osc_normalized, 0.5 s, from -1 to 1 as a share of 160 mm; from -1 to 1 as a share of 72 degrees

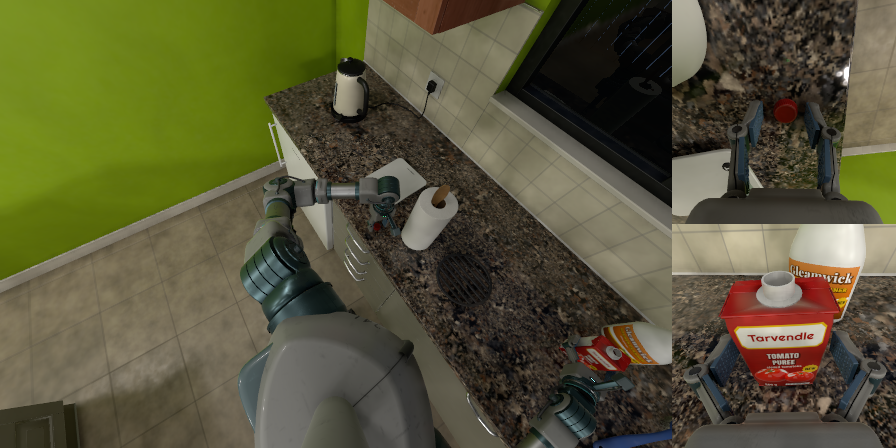R 598 -363 65, 96 1 -27, 1 -100 0, 96. L 409 308 17, 0 -1 -100, -95 31 0, 46. Base. Camera 26 52 854, 28 37 -89, 80 -60 0

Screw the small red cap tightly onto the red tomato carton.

[0.000, 0.000, 0.000, 0.000, 0.000, 0.000, -0.45, 0.000, -0.002, -0.003, 0.000, 0.000, 0.000, 0.60, 0.000, 0.000, 0.000]
